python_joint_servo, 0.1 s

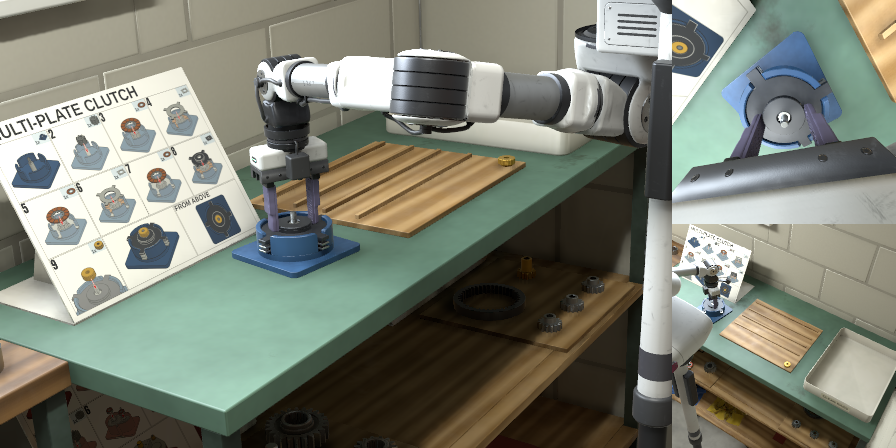R joints -77 105 95 106 77 81 3, 689 197 58, 0 0 -100, -50 -87 0, 56. Torso joints 618. Base. Camera -336 1479 649, 56 -76 -35, -82 -58 -6
arm.servo_j([-1.338, 1.830, 1.656, 1.845, 1.341, 1.417, 0.045])
arm.gripper.move(0.056)
torso.move(0.618)
base.move(0.000, 0.000, 0.000)

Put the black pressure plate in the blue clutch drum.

arm.servo_j([-1.337, 1.830, 1.657, 1.844, 1.342, 1.416, 0.044])
arm.gripper.move(0.070)
